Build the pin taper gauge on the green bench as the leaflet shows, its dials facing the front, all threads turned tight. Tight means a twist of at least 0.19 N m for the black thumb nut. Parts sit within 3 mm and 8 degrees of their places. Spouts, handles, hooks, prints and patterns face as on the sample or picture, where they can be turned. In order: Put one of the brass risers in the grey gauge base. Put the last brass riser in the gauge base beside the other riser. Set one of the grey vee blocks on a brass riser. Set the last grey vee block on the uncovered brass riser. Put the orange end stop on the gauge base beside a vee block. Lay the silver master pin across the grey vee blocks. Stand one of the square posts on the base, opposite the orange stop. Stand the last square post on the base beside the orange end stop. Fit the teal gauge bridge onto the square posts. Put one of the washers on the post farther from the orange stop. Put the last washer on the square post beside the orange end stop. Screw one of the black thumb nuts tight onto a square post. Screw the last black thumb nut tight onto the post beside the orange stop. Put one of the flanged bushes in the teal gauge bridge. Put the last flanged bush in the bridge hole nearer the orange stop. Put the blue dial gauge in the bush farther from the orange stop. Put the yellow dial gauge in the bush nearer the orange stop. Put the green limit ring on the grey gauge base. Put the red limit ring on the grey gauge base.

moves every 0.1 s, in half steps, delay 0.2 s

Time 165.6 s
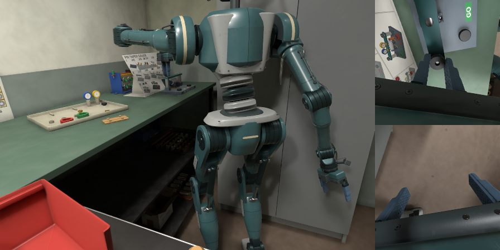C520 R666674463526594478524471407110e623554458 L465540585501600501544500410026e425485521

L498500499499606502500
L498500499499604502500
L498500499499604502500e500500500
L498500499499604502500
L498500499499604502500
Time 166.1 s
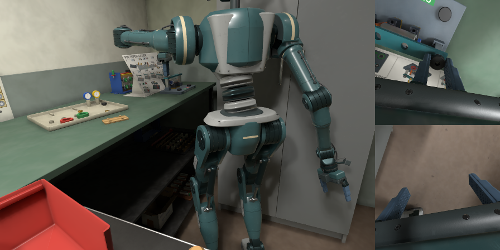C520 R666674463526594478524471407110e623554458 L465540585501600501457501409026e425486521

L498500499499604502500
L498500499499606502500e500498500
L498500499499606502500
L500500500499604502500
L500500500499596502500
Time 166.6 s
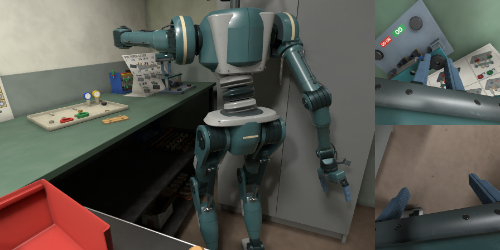C520 R666674463526594478524471407110e623554458 L465540585501600500401501486026e425487521

L500500500499560502500
L500500500500522500500
hold
hold
L500500500500500500510
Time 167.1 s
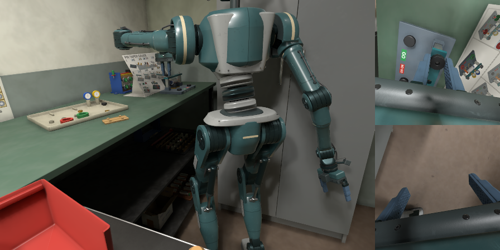C520 R666674463526594478524471407110e623554458 L465541585501600500405501531026e425488521

L500500500500500500508
hold
hold
L500500500500492500500
L500500500500454500500e502490501
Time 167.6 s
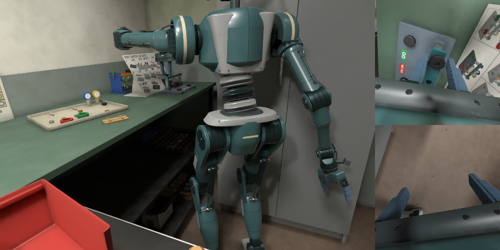C520 R666674463526594478524471407110e623554458 L465541585501600500405501531034e425488521

L500500500500414500500
L500500500500396500500
L500500500500390500500
L500500500500390500500e499494497
L500500500500390500500
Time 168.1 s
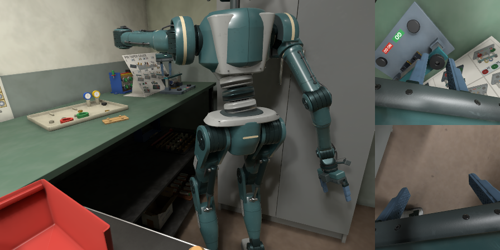C520 R666673463526594478524471407110e623554458 L465541585501600500409501459034e425487521

L500500500500390500500
L500500500498390499500e502492501
L500500500499390497500
L500500500500390500500
L500500500500392500500
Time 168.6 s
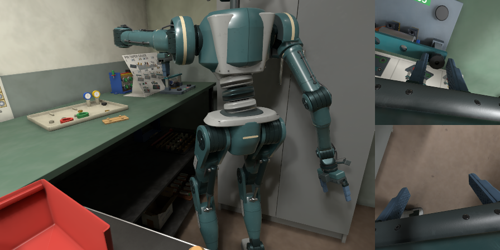C520 R666674463526594478524471407110e623554458 L465540585501600500488500401034e426485521

L500500500500392500500e499494497
L500500500500390500500
L500500500500390500500
L500500500500390500500e502494501
L500500500500390500500
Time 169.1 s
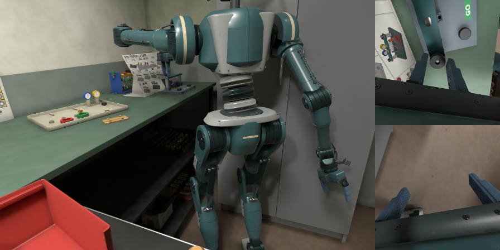C520 R666674463526594478524471407110e623554458 L465541585501600500579499439034e426485521

L500500500501390498500
L500500500501392498500e499494497
L500500500500390500500
L500500500500390500500
L500500500501390498500e502494501
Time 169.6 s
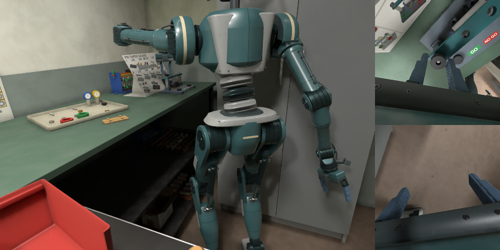C520 R666674463526594478524471407110e623554458 L465541585500600500589500545034e426483521

L500500500501390498500
L500500500500392500500
L500500500500392500500e502492501
L500500500500390500500
L500500500501390498500
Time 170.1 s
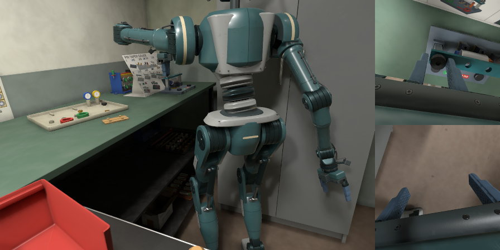C520 R666673463526594478524471407110e623554458 L465541585500600500517500598034e426482521

L500500500501390498500e501492498
L500500500500398500500
L500500500500438500500
L500500500500478500500
L500500500500496500500
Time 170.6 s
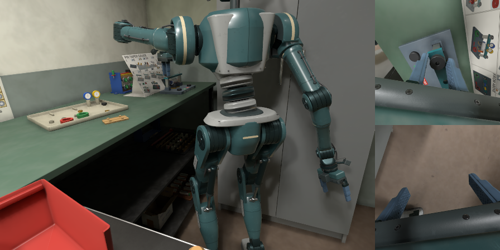C520 R666674463526594478524471407110e623554458 L465541585500600500435500576034e426480521

L500500500500500500484
hold
hold
hold
L500500500500502500500
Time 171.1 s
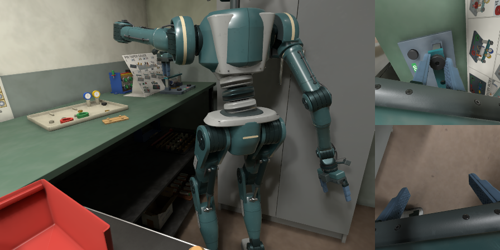C520 R666674463526594478524471407110e623554458 L465541585500600500433500575026e426480521

L500500500500516500500
L500502500500536500500
L500502500500566500500
L500502500500594500500e500500500
L500502500500608500500
L501502498500610500500
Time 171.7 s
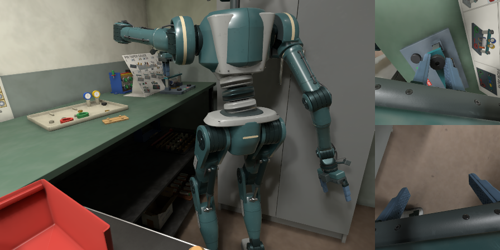C520 R666674463526594478524471407110e623554458 L465541585501600501475500597026e426481521

L501502498500610500500
L501502498499610502500e498506499
L501502498499612502500
L501502498499612502500
L499502497497610501500e500502500
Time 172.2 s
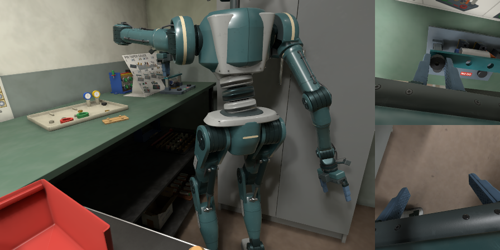C520 R666674463526594478524471407110e623554458 L465541585501600501571499571026e426483521

L498502499497612501500
L498502499499612502500
L499500497499610502500e500502500
L499500497499610502500
L498500499499612502500
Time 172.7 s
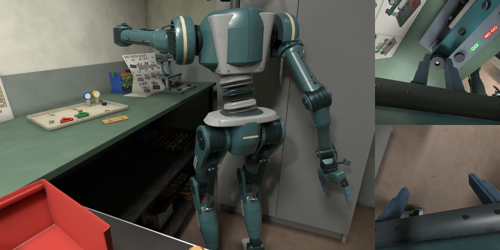C520 R666674463526594478524471407110e623554458 L465541585501600501599499485026e425484521

L498500499499612502500e501502503
L498500499499610502500
L498500499499610502500
L498500499499610502500e500500500
L498500499499610502500
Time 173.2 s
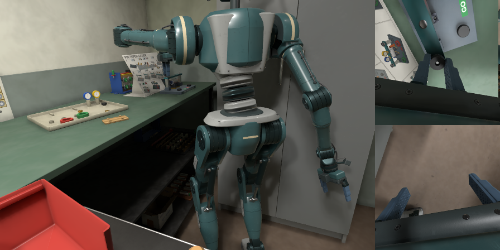C520 R666674463526594478524471407110e623554458 L465541585501600500537500407026e425486521

L498500499499612502500
L498500499500612500500e500500500
L498500499500610500500
L498500499499610502500
L500500500499610502500
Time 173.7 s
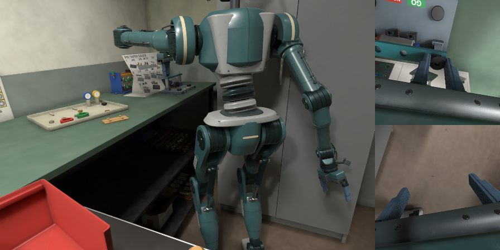C520 R666674463526594478524471407110e623554458 L465541585501600500438501421026e425486521

L500500500499610502500e500500500
L500500500500604500500
L500500500500566500500
L500500500500524500500
hold
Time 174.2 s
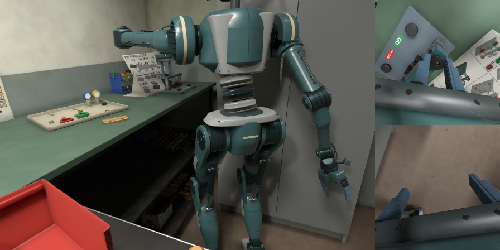C520 R666674463526594478524471407110e623554458 L465541585501600500400501509026e425487521

hold
L500500500500500500510
L500500500500500500508
hold
hold
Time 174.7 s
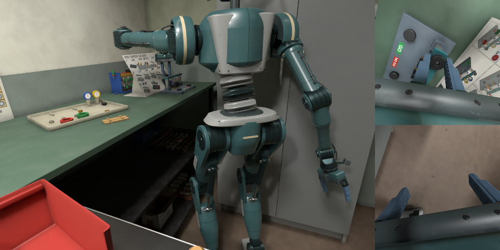C520 R666674463526594478524471407110e623554458 L465541585501600500401501511034e425487521

L500500500500476500500
L500500500500434500500
L500500500500404500500e502490501
L500500500500394500500
L500498500500392500500
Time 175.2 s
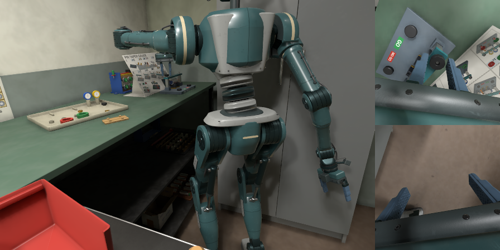C520 R666674463526594478524471407110e623554458 L465541585501600500402501479034e425486521

L500500500500392500500
L500500500500392500500e499494497
L500500500501392498500
L500500500501394498500
L500502500498394499500e503496503
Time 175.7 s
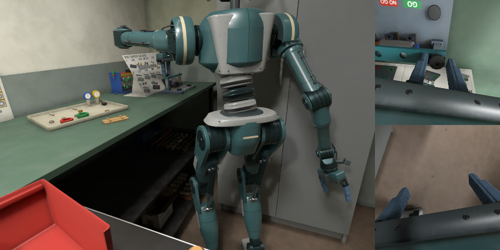C520 R666673463526594478524471407110e623554458 L465541585501600500476500403034e425485521

L500500500498392499500
L500498500500392500500
L500500500500392500500e499494497
L500500500500392500500
L500500500500394500500
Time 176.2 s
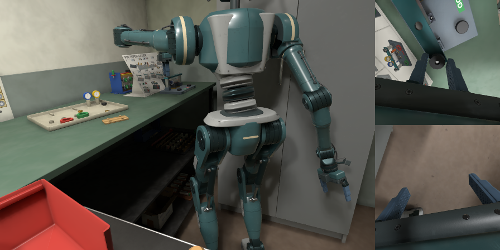C520 R666673463526594478524471407110e623554458 L465541585501600500561499421034e425485521

L500500500500392500500e502492501
L500500500501392498500
L502500501501392498500
L500500500500392500500
L500500500500394500500e502492501
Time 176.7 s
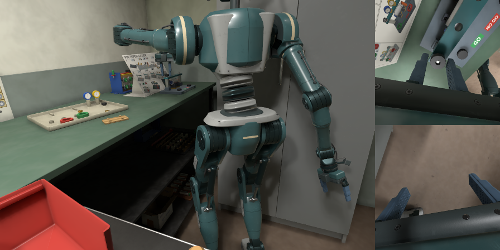C520 R666674463526594478524471407110e623554458 L465541585501600501598499520034e426484521

L500500500501394498500
L500500500501392498500
L500500500498392499500e502494501
L500500500498392499500
L500498500500392500500
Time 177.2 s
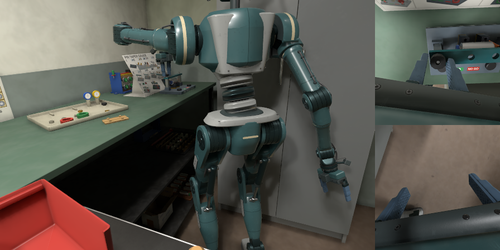C520 R666673463526594478524471407110e623554458 L465541585501600501545499589034e426482521

L500500500500394500500e501490498
L500500500500418500500
L500500500500460500500
hold
hold
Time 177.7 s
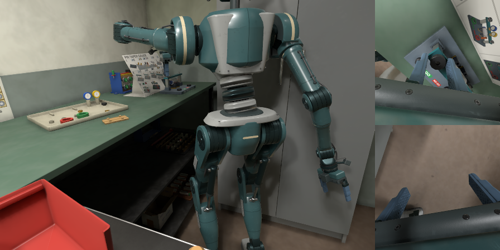C520 R666674463526594478524471407110e623554458 L465541585501600500461500592034e426481521

L500500500500500500484
hold
hold
hold
L500500500500508500500
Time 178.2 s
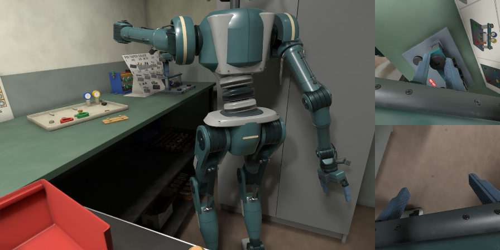C520 R666674463526594478524471407110e623554458 L465541585501600500459500591026e426481521

L500502500500524500500
L500502500500550500500
L500502500500580500490
L500502500500600500500
L500502500500606500500e500500500
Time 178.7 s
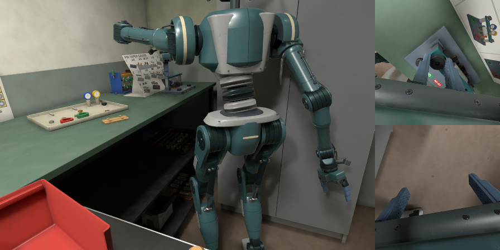C520 R666674463526594478524471407110e623554458 L465541585501600500486500599026e426482521

L500502500500608500500
L501502498500608500500
L501502498500608500500
L501502498498608499500e498506499
L501502498498610499500
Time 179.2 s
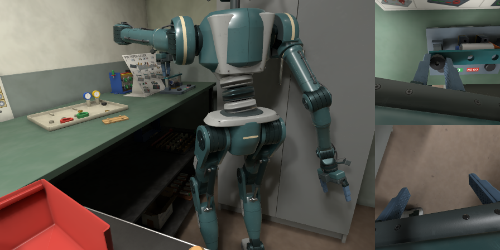C520 R666674463526594478524471407110e623554458 L465541585501600501575499566026e426483521

L501502498500608500500e500500500
L501502498499608502500
L499502497497608501500
L499502497497608501500
L499502497499608502500e500502500
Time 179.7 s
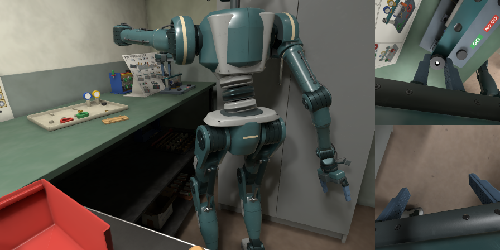C520 R666674463526594478524471407110e623554458 L465541585501600501595500470026e425484521

L498502499499596502500
L498502499497572501500
L498502499497556501500
L498502499500550500500
L498502499500550500500
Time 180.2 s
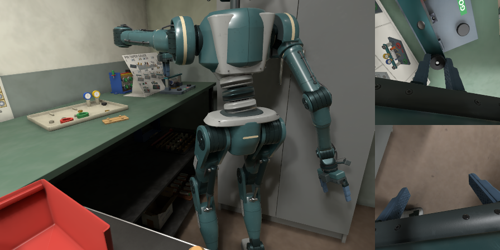C520 R666674463526594478524471407110e623554458 L465541585501600500541500409026e425485521

L498502499499550502500e500498500
L498502499499550502500
L498502499499550502500
L498502499499550502500
L498502499499550502500
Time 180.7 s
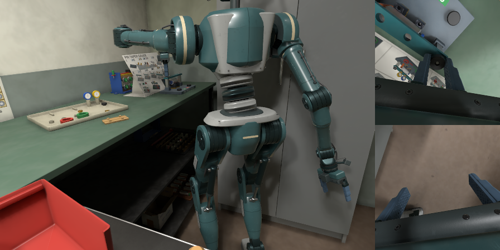C520 R666674463526594478524471407110e623554458 L465541585501600501491501400026e425486521

L498502499499550502500e503496503
L498502499499550502500
L498502499499550502500
L498502499500550500500
L498500499500540500500
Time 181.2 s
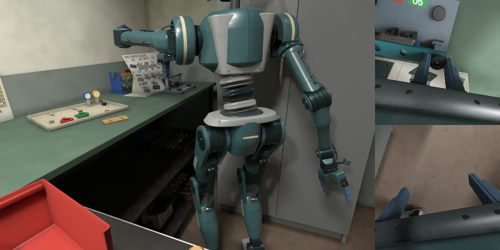C520 R666674463526594478524471407110e623554458 L465541585501600500450501413026e425486521

hold
L498500499499504502500
hold
hold
L498500499500520500500
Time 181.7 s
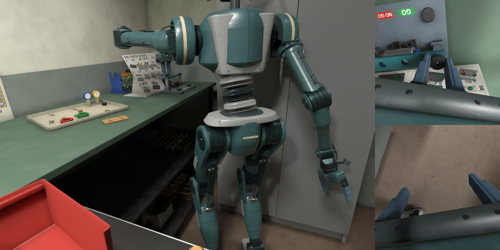C520 R666674463526594478524471407110e623554458 L465541585501600500432501427026e425487521

L498500499499542502500
L498500499499550502500e500498500
L498500499499550502500
L498500499500550500500
L498500499500550500500
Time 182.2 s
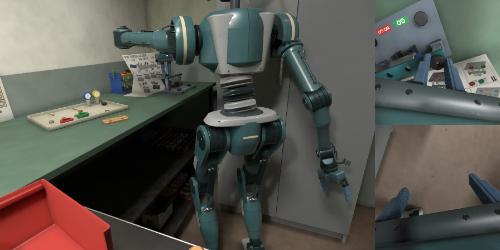C520 R666674463526594478524471407110e623554458 L465541585501600500411501454026e425487521

L498500499499550502500e499496497
L498500499499552502500
L498500499499552502500
L500500500501550503500
L500500500502538501500
